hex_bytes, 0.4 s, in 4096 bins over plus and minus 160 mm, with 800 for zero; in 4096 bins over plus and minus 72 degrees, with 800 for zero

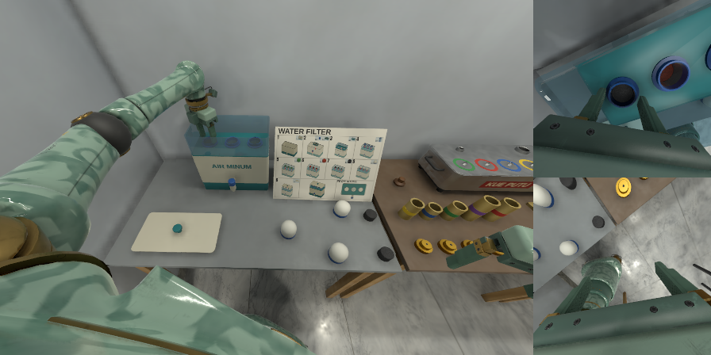R 420 368 85, 0 100 0, 91 0 -41, 110. L -225 403 575, 1 100 0, 80 0 -61, 57. Base. Head 24 48. Camera 638, 0 74 67, 100 0 0

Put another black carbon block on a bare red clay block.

80080080080080080000080280A7478008008007C7800800800800800
